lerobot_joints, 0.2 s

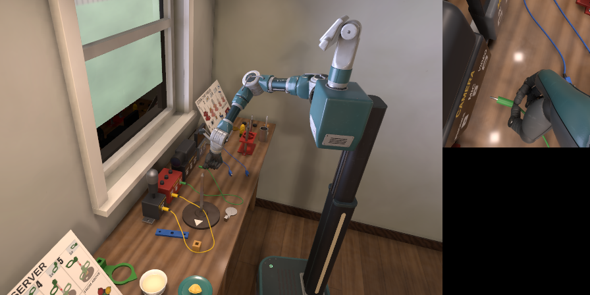R joints 78 36 -123 88 -116 54 8, 550 -170 55, 44 39 -81, -31 -78 -55, 0, tips 18 38 106, 19 54 107, 7 45 65, -10 42 58, -22 41 53. Torso joints 843. Base. Camera 409 1136 1006, 4 -85 -52, -99 -8 6
{"j1.pos": 78.5, "j2.pos": 36.1, "j3.pos": -123.2, "j4.pos": 87.7, "j5.pos": -116.3, "j6.pos": 54.0, "j7.pos": 8.4, "grip.pos": 0, "thumb_x.pos": 17.6, "thumb_y.pos": 37.5, "thumb_z.pos": 106.0, "index_x.pos": 19.3, "index_y.pos": 54.4, "index_z.pos": 107.5, "middle_x.pos": 6.6, "middle_y.pos": 44.7, "middle_z.pos": 65.1, "ring_x.pos": -9.7, "ring_y.pos": 42.5, "ring_z.pos": 58.0, "little_x.pos": -21.7, "little_y.pos": 40.8, "little_z.pos": 52.9, "t1.pos": 843.4, "forward.pos": 0.0, "left.pos": 0.0, "turn_left.pos": 0.0}

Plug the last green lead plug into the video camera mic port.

{"j1.pos": 77.0, "j2.pos": 36.4, "j3.pos": -123.0, "j4.pos": 84.8, "j5.pos": -115.8, "j6.pos": 49.7, "j7.pos": 3.3, "grip.pos": 0, "thumb_x.pos": 18.2, "thumb_y.pos": 41.4, "thumb_z.pos": 104.0, "index_x.pos": 19.8, "index_y.pos": 50.8, "index_z.pos": 105.5, "middle_x.pos": 6.6, "middle_y.pos": 44.9, "middle_z.pos": 64.8, "ring_x.pos": -9.7, "ring_y.pos": 42.6, "ring_z.pos": 57.7, "little_x.pos": -20.8, "little_y.pos": 41.6, "little_z.pos": 52.3, "t1.pos": 843.3, "forward.pos": -0.2, "left.pos": 0.0, "turn_left.pos": 0.0}
